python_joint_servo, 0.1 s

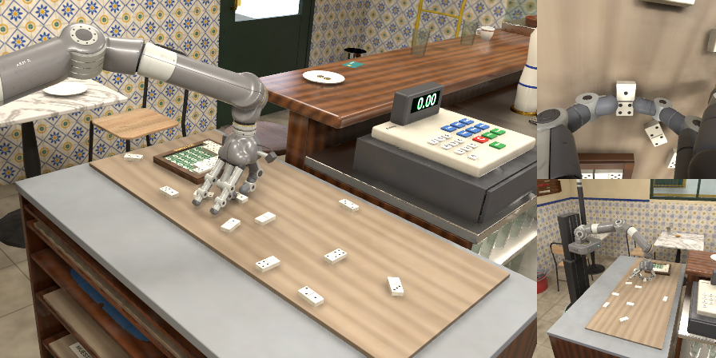R joints -24 75 -60 59 31 91 107, 759 -29 24, -6 -2 -100, -94 -34 7, 18, tips 0 -23 158, 30 120 161, 0 18 160, -30 121 161. Torso joints 827. Base. Camera 80 -1200 738, 49 75 -44, 85 -52 7
arm.servo_j([-0.417, 1.313, -1.055, 1.037, 0.548, 1.590, 1.863])
arm.gripper.move(0.018)
arm.move_thumb(0.000, -0.023, 0.158)
arm.move_index(0.030, 0.120, 0.161)
arm.move_middle(0.000, 0.018, 0.160)
arm.move_ring(-0.030, 0.121, 0.161)
torso.move(0.827)
base.move(0.000, 0.000, 0.000)

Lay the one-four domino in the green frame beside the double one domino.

arm.servo_j([-0.420, 1.299, -1.056, 1.043, 0.535, 1.598, 1.851])
arm.gripper.move(0.003)
arm.move_thumb(0.000, -0.020, 0.157)
arm.move_index(0.030, 0.115, 0.166)
arm.move_middle(0.000, 0.013, 0.158)
arm.move_ring(-0.030, 0.115, 0.166)
